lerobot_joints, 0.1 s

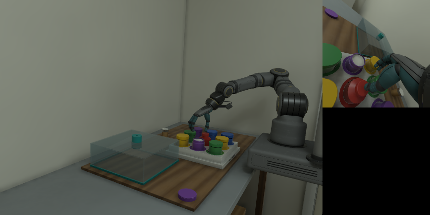R joints 77 69 93 135 -83 38 16, 410 108 127, 4 5 -100, 67 74 6, 52, tips 13 7 104, 18 71 105, 3 72 105. Torso joints 529. Base. Camera -6 1125 420, 52 -84 -18, -85 -53 4
{"j1.pos": 76.6, "j2.pos": 68.9, "j3.pos": 93.3, "j4.pos": 135.4, "j5.pos": -83.0, "j6.pos": 37.5, "j7.pos": 15.8, "grip.pos": 64, "thumb_x.pos": 12.5, "thumb_y.pos": 7.2, "thumb_z.pos": 104.5, "index_x.pos": 17.8, "index_y.pos": 71.4, "index_z.pos": 105.1, "middle_x.pos": 3.1, "middle_y.pos": 71.6, "middle_z.pos": 105.4, "t1.pos": 528.5, "forward.pos": 0.0, "left.pos": 0.0, "turn_left.pos": 0.0}

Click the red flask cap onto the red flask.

{"j1.pos": 76.6, "j2.pos": 68.9, "j3.pos": 92.8, "j4.pos": 135.5, "j5.pos": -83.5, "j6.pos": 37.2, "j7.pos": 16.1, "grip.pos": 65, "thumb_x.pos": 12.6, "thumb_y.pos": 6.6, "thumb_z.pos": 104.5, "index_x.pos": 17.8, "index_y.pos": 71.6, "index_z.pos": 105.1, "middle_x.pos": 3.1, "middle_y.pos": 71.8, "middle_z.pos": 105.4, "t1.pos": 528.5, "forward.pos": -0.1, "left.pos": 0.0, "turn_left.pos": 0.0}
